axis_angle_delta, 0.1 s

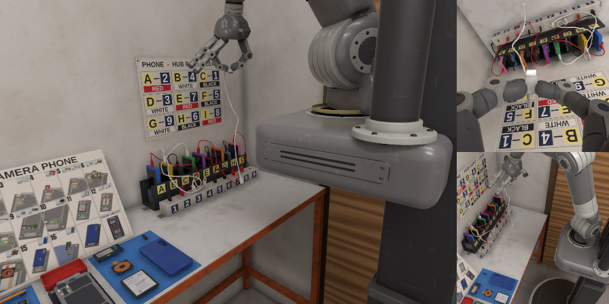R 547 -191 1277, 27 -11 -96, 37 93 0, 8, tips 0 -19 158, 30 126 155, 0 13 160, -30 126 156. Base. Camera -153 535 1267, 68 -68 -27, -72 -70 -4

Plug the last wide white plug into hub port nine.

position: 0.0 0.0 0.0; rotation: 0.06 -0.95 -0.32 0.1; gripper: 0.0; thumb: 0.0 1.3 -0.8; index: 0.0 0.0 0.0; middle: 0.0 -2.0 -1.3
base: 0.0 0.0 0.0
